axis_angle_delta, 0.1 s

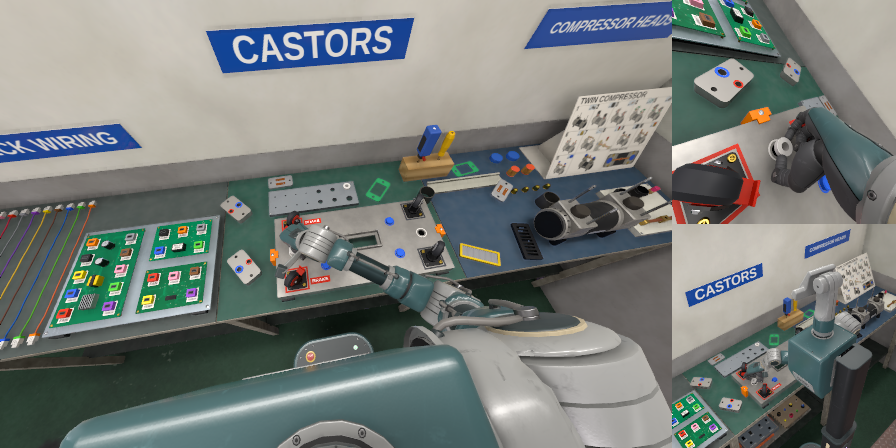R 428 72 53, 2 2 -100, 82 58 3, 13, tips 17 27 106, 17 67 108, 6 43 68, -10 41 60, -22 40 55. Base. Head -10 60. Camera 128 -4 718, 49 -9 -87, -17 -98 1

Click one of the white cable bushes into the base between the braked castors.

position: 0.0 0.0 -0.5; gripper: 1.1; thumb: 0.0 0.1 0.0; index: 0.0 -0.2 -0.1; middle: 0.0 0.0 -0.1; ring: 0.0 0.0 -0.1; little: 0.1 -0.1 -0.1
head: 0.1 -0.1
